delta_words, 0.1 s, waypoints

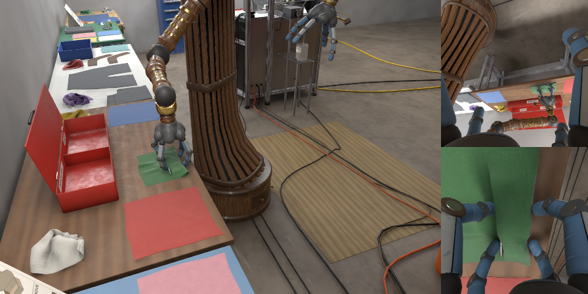R -220 726 1140, 0 100 0, 91 0 -42, 90, tips 0 -56 179, 54 0 179, 0 54 179, -54 0 179. L 373 358 1444, -34 94 -1, 69 25 -68, 195, tips 0 110 179, 146 0 157, 0 -110 179, -146 0 157. Base. Camera 1599, -2 51 86, 100 3 0

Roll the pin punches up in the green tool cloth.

R up 1 open 10t500495500i505500500m500506500r494500500 L right 0 ccw 1t500500500i500500501r500500501 B500500500
